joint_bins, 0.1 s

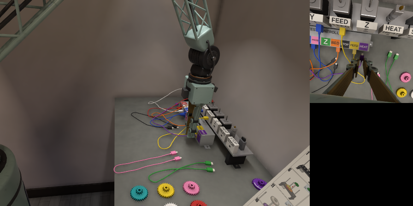R joints 26 42 107 -1 31 21, 705 -329 67, 0 -1 -100, -72 -70 1, 15. Torso joints 166. Base. Camera -18 -588 573, 75 48 -45, 56 -82 8

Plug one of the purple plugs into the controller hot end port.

128 129 127 128 127 128 0 128 128 128 128
